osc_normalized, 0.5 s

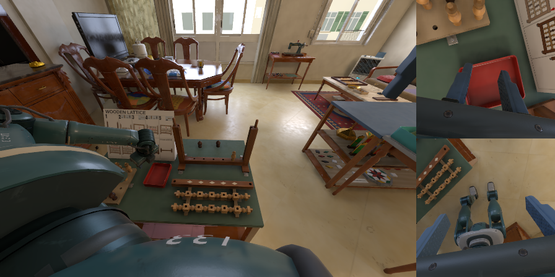R 393 -138 590, 0 0 -100, 0 -100 0, 110. L 314 530 137, -1 42 -91, 100 0 -1, 38. Base. Head 31 41. Camera 102 44 660, 65 39 -65, 52 -86 0

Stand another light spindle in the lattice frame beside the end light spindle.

[0.000, 0.000, 0.000, 0.000, 0.000, 0.000, -1.00, -0.401, 0.476, -0.164, 0.001, -0.004, 0.499, 0.30, 0.000, 0.000, 0.000, 0.000, 0.000]
